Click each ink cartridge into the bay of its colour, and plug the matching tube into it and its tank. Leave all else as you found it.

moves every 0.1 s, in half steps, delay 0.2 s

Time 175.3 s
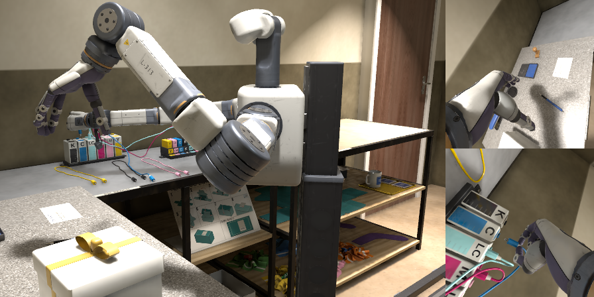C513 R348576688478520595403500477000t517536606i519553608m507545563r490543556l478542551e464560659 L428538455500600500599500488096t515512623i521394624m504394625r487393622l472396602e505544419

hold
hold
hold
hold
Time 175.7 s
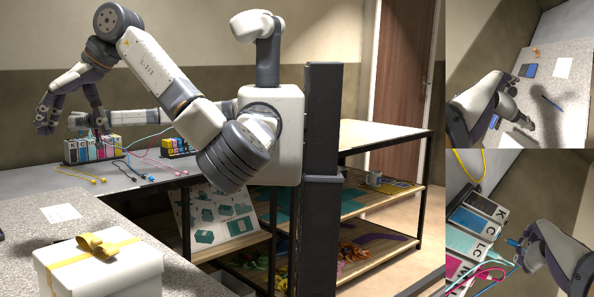C513 R349576689478520595403500477000t517536607i519553608m507545564r490543557l478542552e464560660 L428538455500600500599500488096t515512623i521394624m504394625r487393622l472396602e505544419

hold
hold
hold
hold
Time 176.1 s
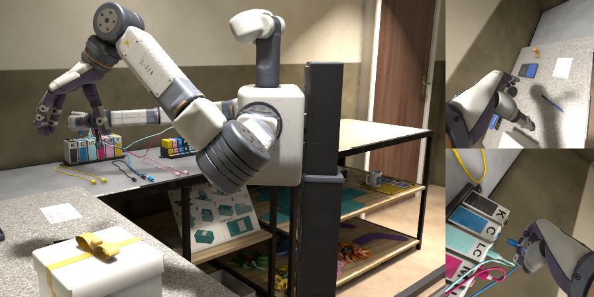C513 R349576689478520595403500477000t517536607i519553608m507545564r490543557l478542552e464560660 L428538455500600500599500488096t515512623i521394624m504394625r487393622l472396602e505544419

hold
hold
hold
hold
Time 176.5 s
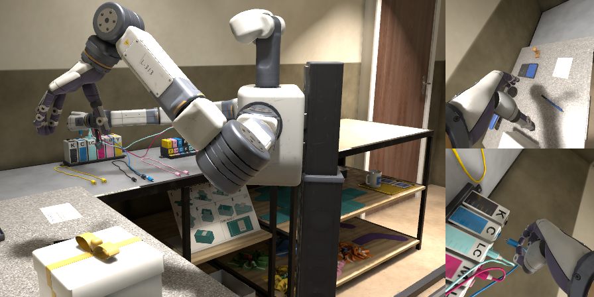C513 R349576689478520595403500477000t517536607i519553608m507545564r490543557l478542552e464560660 L428538455500600500599500488096t515512623i521394624m504394625r487393622l472396602e505544419

hold
hold
hold
hold
